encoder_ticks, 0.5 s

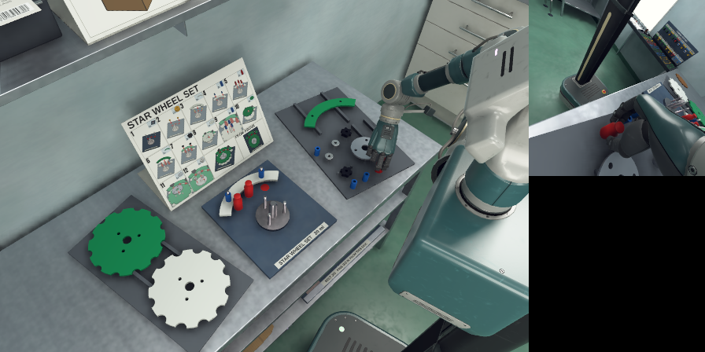R joints 8 88 -56 86 132 -62 -135, 250 -446 820, 1 0 -100, -26 97 0, 23, tips 15 27 124, 24 65 126, 6 65 125, -10 40 66, -21 39 60. Torso joints 781. Base. Camera 147 420 1812, 31 -51 -80, -85 -53 1
2141,3048,1412,3021,3547,1341,518,23,15,27,124,24,65,126,6,65,125,-10,40,66,-21,39,60,781,0,0,2048

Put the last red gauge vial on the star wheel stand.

2141,3048,1412,3022,3547,1341,518,6,16,39,121,23,56,124,6,60,123,-10,40,61,-20,40,55,781,0,0,2048
